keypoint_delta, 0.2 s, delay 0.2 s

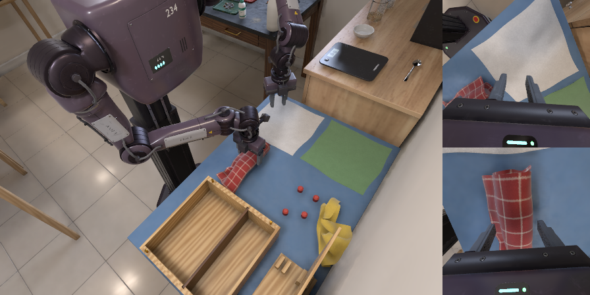R 20 851 576, 0 100 0, 76 0 -65, 79. L 144 769 764, 0 100 0, 99 1 16, 36. Base. Camera 901, -8 80 59, 99 10 0

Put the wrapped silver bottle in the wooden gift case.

R500524500501501500501501500 L500500500 B500500500
